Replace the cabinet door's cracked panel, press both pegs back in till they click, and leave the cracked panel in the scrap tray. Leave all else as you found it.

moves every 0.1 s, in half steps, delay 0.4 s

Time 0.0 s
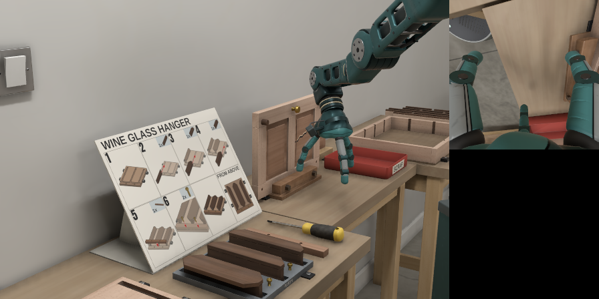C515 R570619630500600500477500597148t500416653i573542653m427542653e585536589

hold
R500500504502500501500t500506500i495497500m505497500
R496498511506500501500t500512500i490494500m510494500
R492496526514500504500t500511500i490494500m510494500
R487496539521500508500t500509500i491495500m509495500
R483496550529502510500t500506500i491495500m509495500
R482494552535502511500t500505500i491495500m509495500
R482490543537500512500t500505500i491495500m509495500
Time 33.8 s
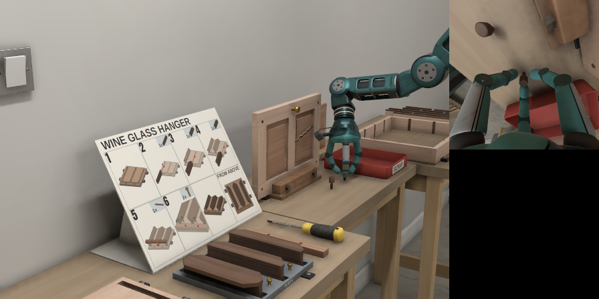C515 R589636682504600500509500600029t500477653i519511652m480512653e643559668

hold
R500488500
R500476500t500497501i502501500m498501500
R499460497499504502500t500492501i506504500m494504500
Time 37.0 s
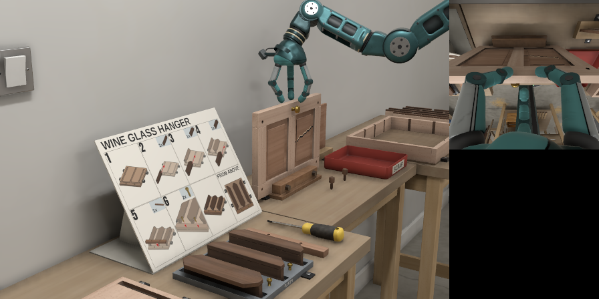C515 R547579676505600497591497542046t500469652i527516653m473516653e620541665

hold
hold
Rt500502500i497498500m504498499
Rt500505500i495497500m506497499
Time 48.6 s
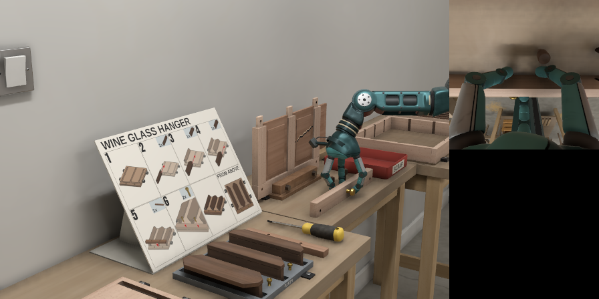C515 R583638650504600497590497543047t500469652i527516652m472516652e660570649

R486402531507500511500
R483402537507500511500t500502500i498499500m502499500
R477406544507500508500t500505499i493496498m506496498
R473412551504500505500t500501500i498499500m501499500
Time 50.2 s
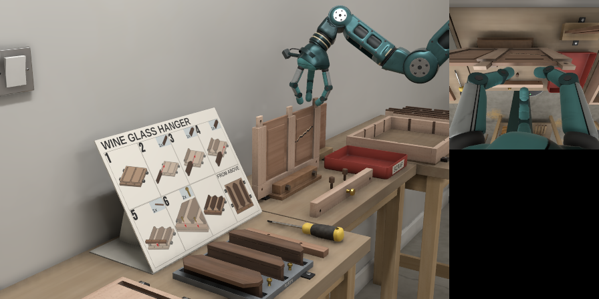C515 R560582684493600505591504542041t500471653i525514652m475514652e636555665

R501528498
R501520498
hold
hold
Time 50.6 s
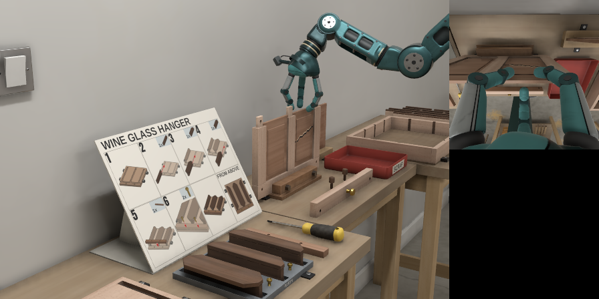C515 R555588688493600505591504542041t500471653i525514652m475514652e632552667

R500500500
Rt500506500i496498500m504498500
hold
Rt500506500i496497500m504498500
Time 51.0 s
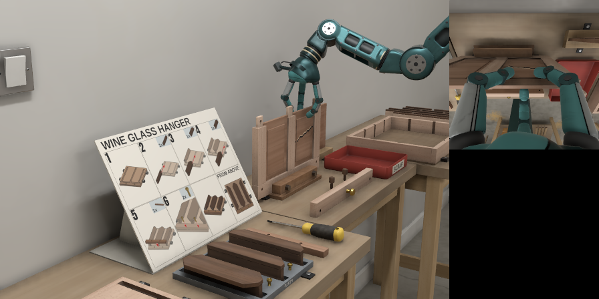C515 R555591688493600505591504542041t500471653i525514652m475514652e634553667

Rt500506500i496497500m504498500
Rt500505500i496497500m504498500
Rt500506500i496497500m504498500
Rt500506500i495497500m504498500
Rt500506500i495497500m504498500
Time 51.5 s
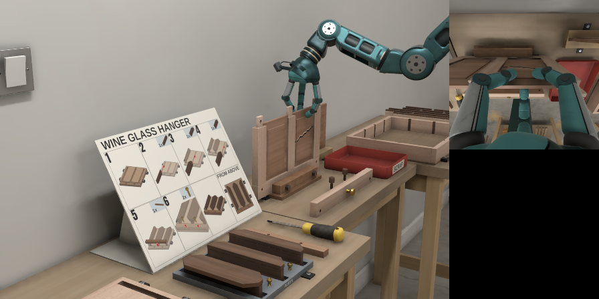C515 R556591688493600505591504542032t500477653i522512652m478512652e634553667

Rt500506500i495497500m504498500
Rt500506500i495497500m502499500
Rt500506500i495497500m500500499
Rt500506500i495497500
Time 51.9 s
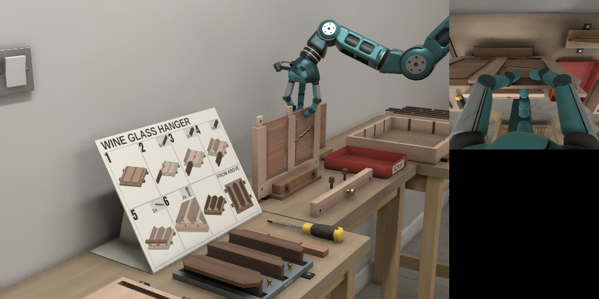C515 R555591688493600505591504542021t500484653i517510653m483510652e634553667

Rt500501500i495497500
Rt500499499i495497499
Rt500505497i495497497m504498498
Rt500514493i486492490m514492493
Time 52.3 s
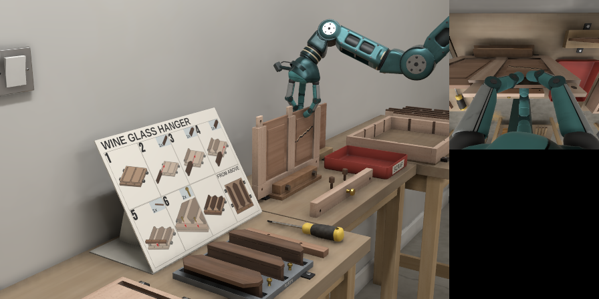C515 R556591687493600505591504542010t500491653i511506653m484509653e634553667

Rt500521488i478487482m523487486
Rt500522486i475486479m525486483
Ri476486480m524486484
Ri476486481
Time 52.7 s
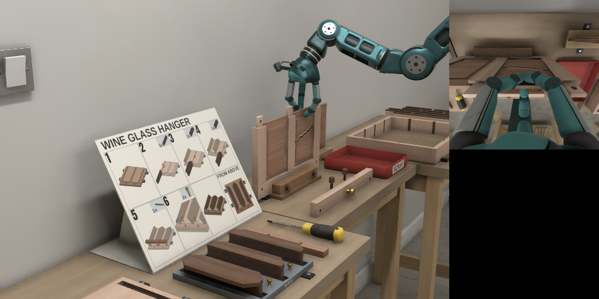C515 R555591688493600505591504542006t500493652i507504653m484509652e634553667

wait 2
R500488500
R500474500
R500454500
R500438500
R502422501
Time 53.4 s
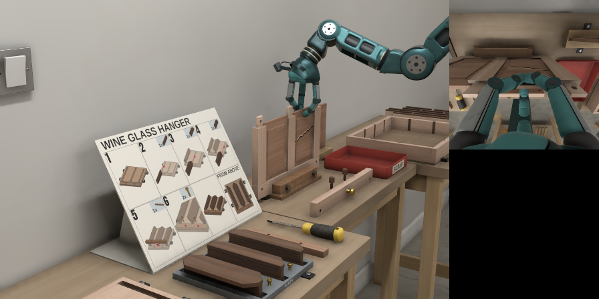C515 R556592688493600505591504542002t500495652i506503651m486508651e634553667

R502410501
R500406500
R500408500
R500410500
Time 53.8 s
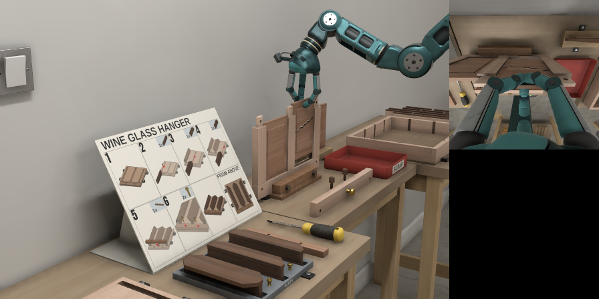C515 R556583687493600505591505542002t500495652i506503651m486508651e632551668

R500410500
R501416498
R501424498
R503442499
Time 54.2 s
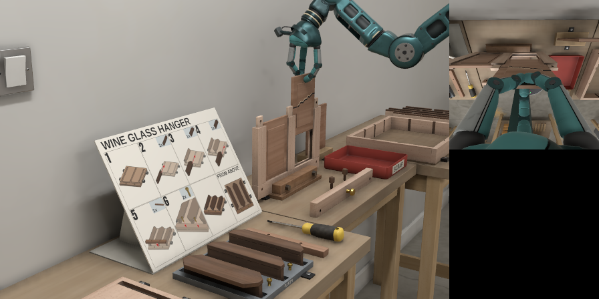C515 R556563688493600505591505542002t500495652i506503651m486508651e626545670

R506458497502500501500
R517478494506500506500
R530492487507500511500
R550504481512500519500
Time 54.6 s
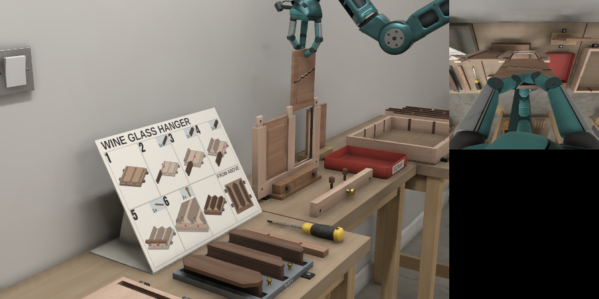C515 R556546688493600505591505542002t500495652i506503651m486508651e619535673

R565506475518500524500
R574508471521500528500
R577510471521500528500
R575512474520500525500
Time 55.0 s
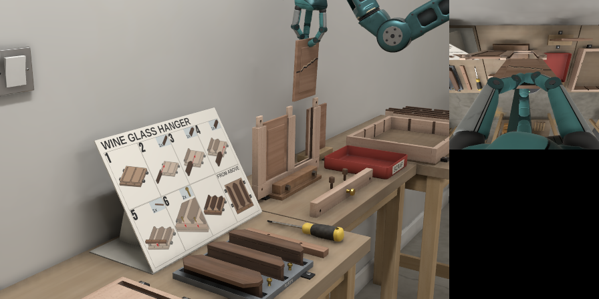C515 R559540686488599508590507542002t500495652i506503651m486508651e619536673

R566514482516500521500
R557520501512500516500
R551528520507500511500
R550540541504500505500
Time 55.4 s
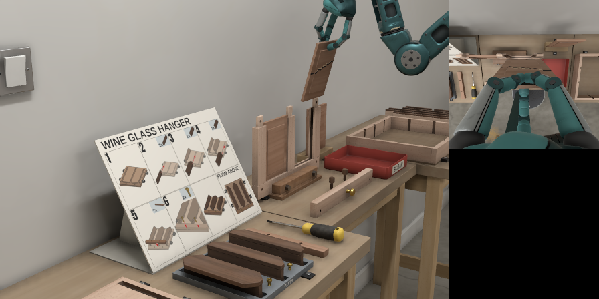C515 R574541681468592522588520544002t500495652i506503651m486508651e632552666

R550550557502500501500
R551556568
R553560572
R554562575
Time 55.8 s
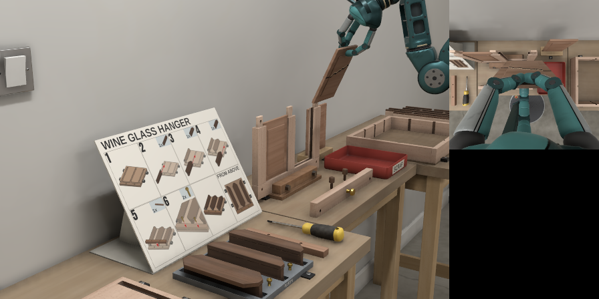C515 R586546681456585530584527546002t500495652i506503651m486508651e647563662

R550564573
R540566571498500496500
R526570568496500491500
R509570561493502489500
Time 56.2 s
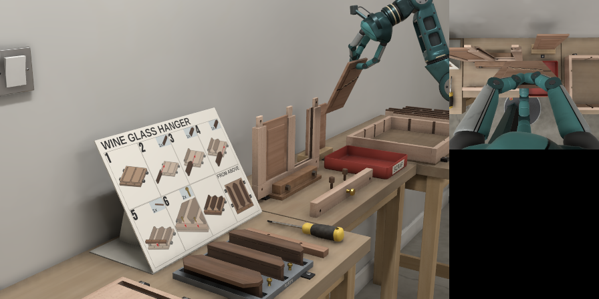C515 R597557695456584531584527547002t500495652i506503651m486508651e664569662

R496564551493502489500
R490554541493500489500
R492542530494500490500
R495526520497500494500
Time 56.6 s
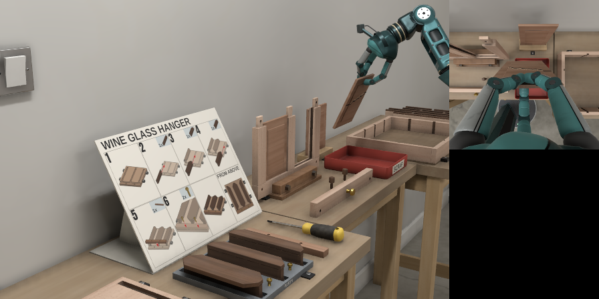C515 R606572711458586529585526546002t500495652i506503651m486508651e673571662

R496514511499500497500
R499506506
R500502500
hold
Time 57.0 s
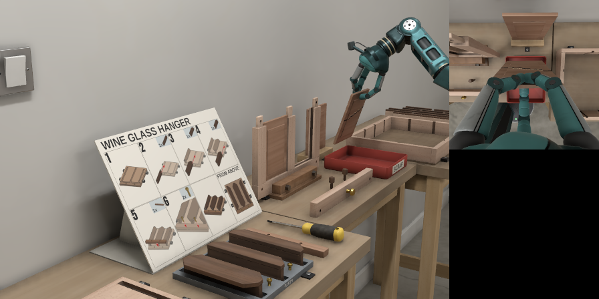C515 R604585720466591524587521544002t500495652i506503651m486508651e670570666

hold
R499510502501502503500
R498524503502502504500
R496544502503500506500
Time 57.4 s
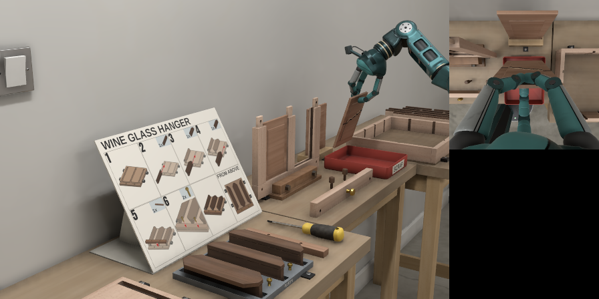C515 R604587722467591523587520544002t500495652i506503651m486508651e670569667

R496556502505500507500
R499554502
R500542500
R500530500
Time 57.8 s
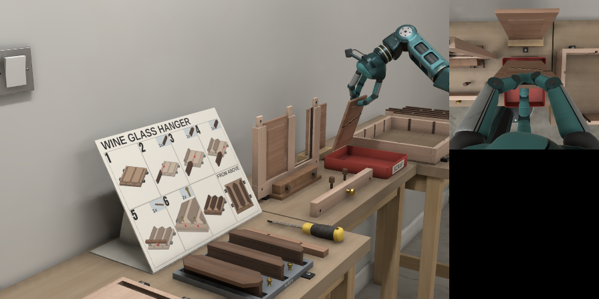C515 R603591722465590525587522544002t500495652i506503651m486508651e671570666

R500520500t500516491i482489487m518490489
R504510498t500506497i493496496m506496497
R506504497498500499500t500499500i501500500m499500500
R508504493498500496500t500499500
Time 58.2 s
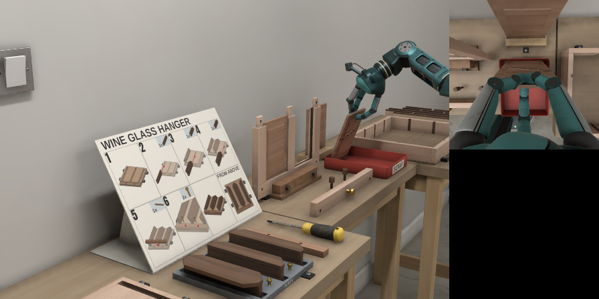C515 R603601722463589526587523544002t500495652i506503651m486508651e674571662

R508504493t500500499
R508506493499500497500t500500499
R510508494498500496500t500499499i501501499m499500499
R511510493t500489500i508505500m493504500
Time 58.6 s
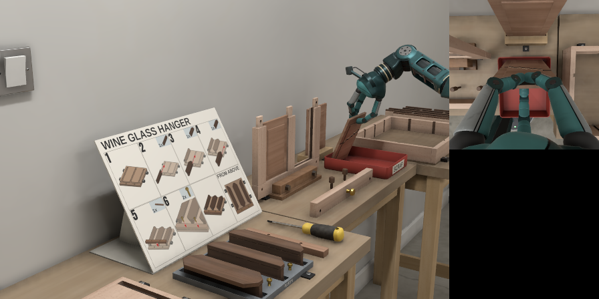C515 R604604722463589526587523544006t500493653i507504652m484509652e674571661

R512512491498500499500t500494500i504502500m496503500
R512512491498500499500t500490501i508505501m492505501
R512514491498500496500m493504501
R512516491t500490500i509505500m488507500
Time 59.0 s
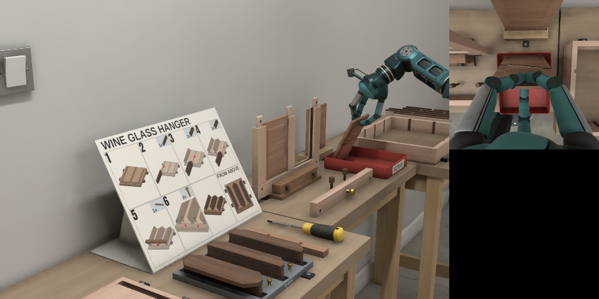C515 R606605721466591524587521544008t500491652i508505652m483510651e675572660

R512518491499500497500t500496500i504503500m492504500
R512518491499500497500t500492500i507504501m490506500
R512520491i505503501m493504500
R513522489497500498500t500490500i509505500m490506499
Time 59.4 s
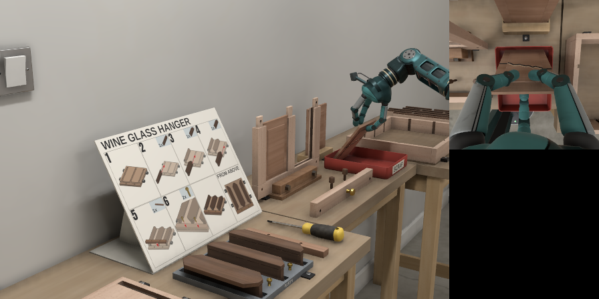C515 R609608719467592523588520544029t500480653i516509652m474515652e676572658

R515524490t500495500i505503500m494503499
R514526492498498496500t500492500i508505500m492505499
R512526491
R509526492499500497500t500491500i508505500m493504500
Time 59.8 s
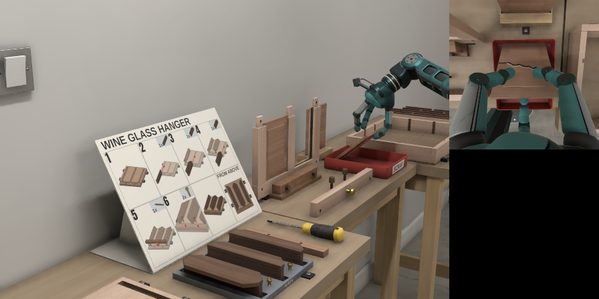C515 R611612717468592523588519543049t500472653i523513653m463522652e678573655

R508528493499500497500t500495500i505503500m496502500
R507528495499500497500t500493500i506503500m495503500
R506528497498500496500t500495500i505503500
R505528496t500495500i505503500m497502500
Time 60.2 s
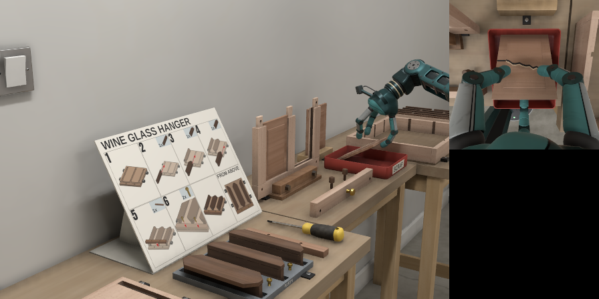C515 R614618714470593521588518544068t500463653i531518653m454527652e679573653

R504526498498500499500t500495500i505503500m498501500
R502526497498500499500t500495500i504502500m501499501
R501524498498500496500t500495500i505503500
R503520499t500496500m503498501
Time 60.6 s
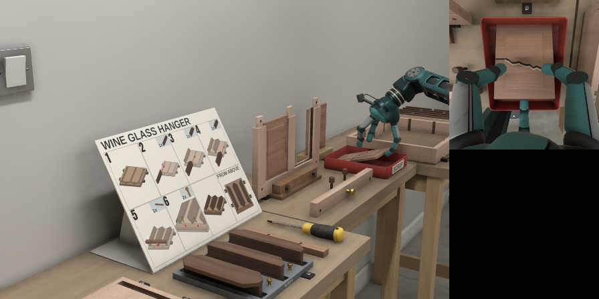C515 R616624714472594520588517544082t500456653i538522653m448530652e680573652

R503516499499500497500t500495500i505503500m501499500
R503516499m501499500
R501514498498500499500t500496500i504502500
R500512500497500498500t500496500i504502500
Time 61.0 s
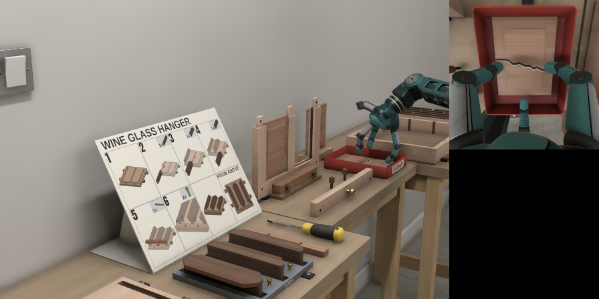C515 R616630713474595518589516543090t500450653i543525653m448530652e680573653

R499508502
R502504497499500497500m501499500
R506500494
R506500494
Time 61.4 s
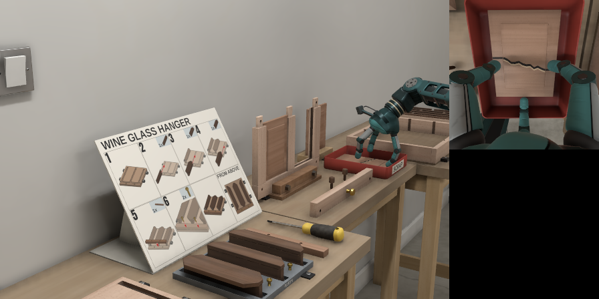C515 R617633713475595517589515543095t500445653i547527653m449529652e679573653

R504500498
hold
hold
R502488501
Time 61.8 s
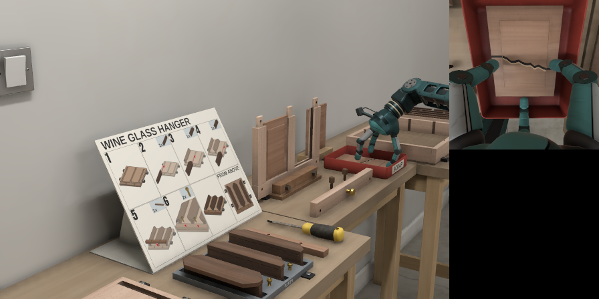C515 R617634712477596517589514543098t500443653i550529653m451529652e679573653

R503474499t500503500i498499500m502499500
R501458498t500508500i493496500m507496500
R499448502t500511500i490494500m510494500
R487438511t500511500i490494500m510494500
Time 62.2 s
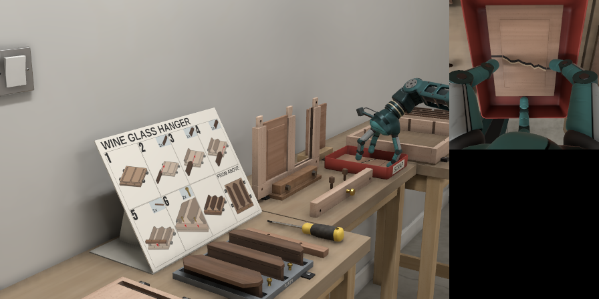C515 R618634712477596517589514543098t500443653i550529653m451528652e680573653

R474430522t500511500i490494500m510494500
R460418533t500512500i489494500m510494500
R453410538t500512500i489494500m510494500
R449410540t500503499i497498499m503498499
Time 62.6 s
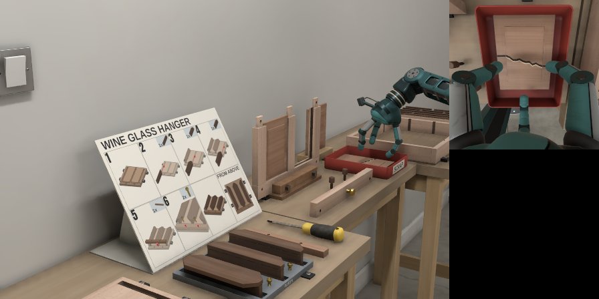C515 R618624712476596517589514543081t500451653i543525653m458524652e680573653

R447414543501500503500t500510497i488493496m512493496
R440426548502500504500t500504500i496498500m503498500
R433440552504500505500
R432458553503500506500t500503500i496498500m504498500
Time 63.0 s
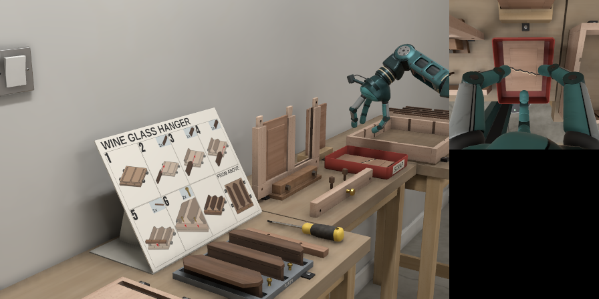C515 R609606719477596517589514543054t500466653i531518653m469518653e674571662

R435472553505500507500t500513496i484491494m516491494
R446480545505500507500t500499500i501500500m500500501
R459486534504500505500
R472490521502500504500
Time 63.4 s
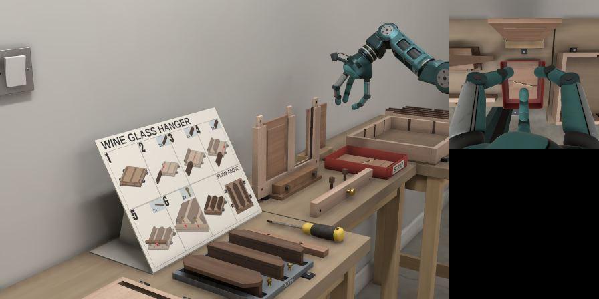C515 R595591730474595519589516543044t500470652i526515652m473515652e663565675

R483494513
R492496507
hold
hold
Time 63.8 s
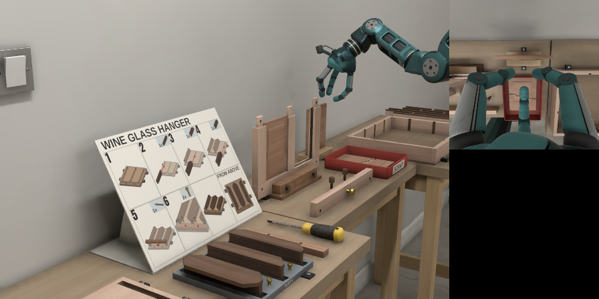C515 R584587738471593521588518544039t500471652i523514652m476514652e655558684

hold
R495506504
R485512510
R474518517499500497500
R466524522
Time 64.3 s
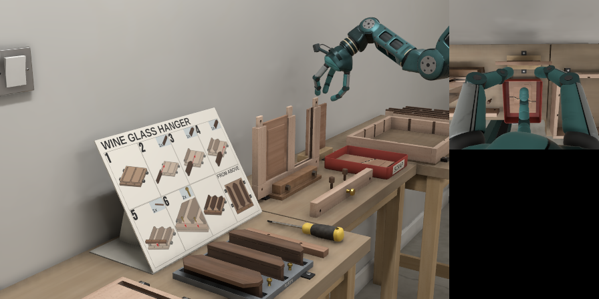C515 R582587740470593521588519544043t500470652i526515652m474515653e653557685

R470530520499500497500
R481534512499500497500
R492542507
R497550501
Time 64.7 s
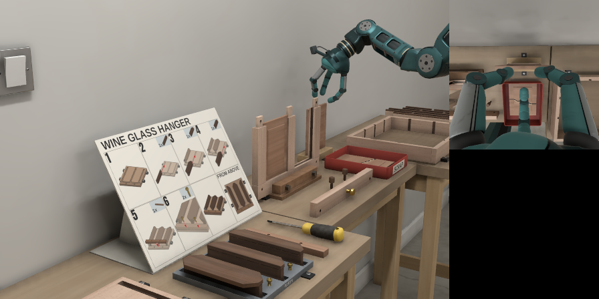C515 R579589742470593521588518544043t500470652i526515652m474515653e651555687

R501548498
R501542498
R502530501
R500518500
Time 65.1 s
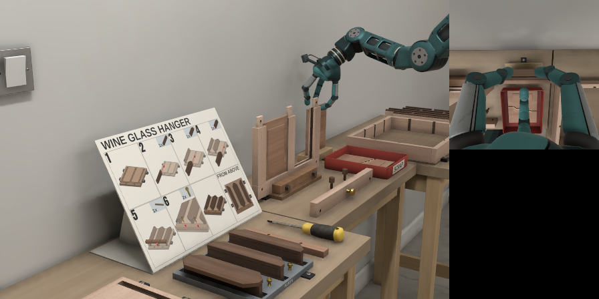C515 R575597745472594520589517543043t500470652i526515652m474515653e648551690

R500508500
hold
hold
Rt500502500i498499500m503498499
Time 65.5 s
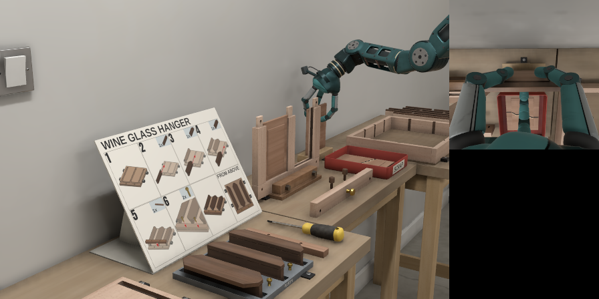C515 R575606744472594520588517544043t500470652i526515652m474515653e648551689

Rt500504500i496498500m505497499
Rt500504500
Rt500504500i496498500m504498500
Rt500504500i496498500m503498500
Rt500504500i496498500m503498500
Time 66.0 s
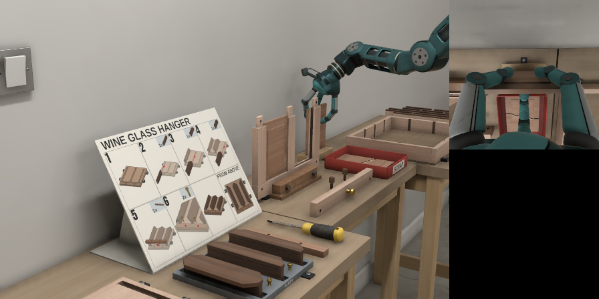C515 R575607744472594520588517543043t500470652i526515652m474515653e648551689

Rt500504500i496498500m504498500
Rt500504500i496498500
Rt500504500i496498500m504498500
Rt500504500i496498500m499500500
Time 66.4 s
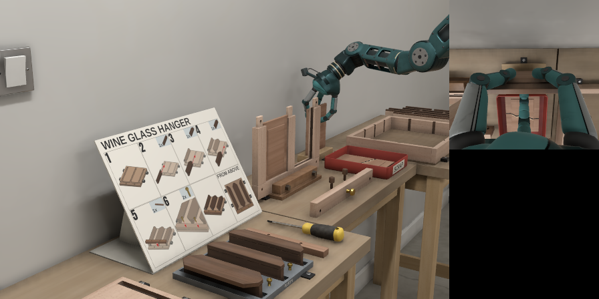C515 R575607744472594520588517543032t500475652i521512652m480512652e648551689

Rt500505500i496498500
Rt500505500i496497500
Rt500505500i495497500
Rt500505500i495497500
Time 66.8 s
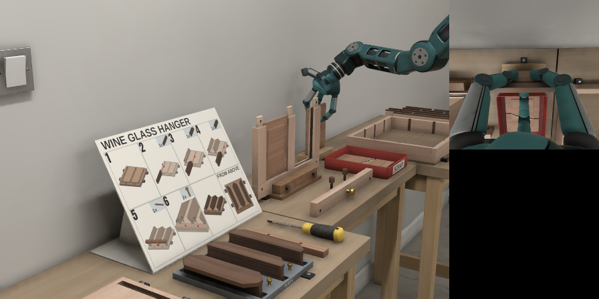C515 R575607744472594520588517543023t500480652i517510652m482510652e648551689

Rt500505500i495497500
Rt500506500i495497500
Rt500506500i494497500
Rt500507499i494497499m501500500
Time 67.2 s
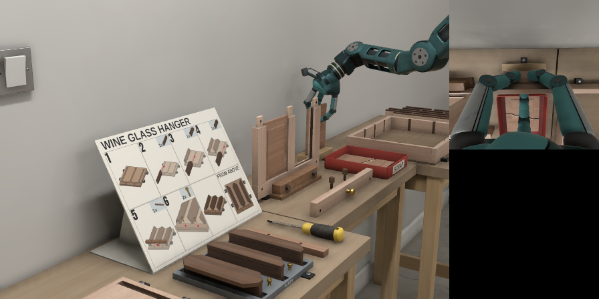C515 R575607744472594520588517543018t500485653i513508653m481511653e648551689

Rt500504497i495497496m505497498
Rt500508495i490494493m511493495
Rt500512492i485491488m517490491
Ri484491489m518490491
